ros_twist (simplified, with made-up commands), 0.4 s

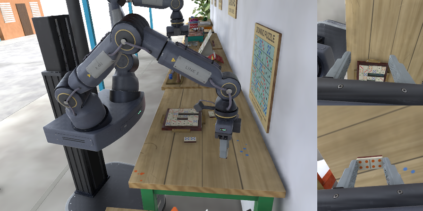R 600 -169 59, 0 0 -100, 2 100 0, 46. L 297 359 282, 0 0 -100, 98 20 0, 70. Base. Camera 660 -826 518, -36 84 -41, 93 36 -8

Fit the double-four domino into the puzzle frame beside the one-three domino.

right_twist: {linear: {x: -0.160, y: 0.187, z: 0.004}, angular: {x: 0.00, y: -0.01, z: 1.32}}
right_gripper: {position: 0.037}
left_twist: {linear: {x: 0.000, y: 0.000, z: 0.000}, angular: {x: 0.00, y: 0.00, z: 0.00}}
left_gripper: {position: 0.070}
cmd_vel: {linear: {x: 0.000, y: 0.000}, angular: {z: 0.000}}
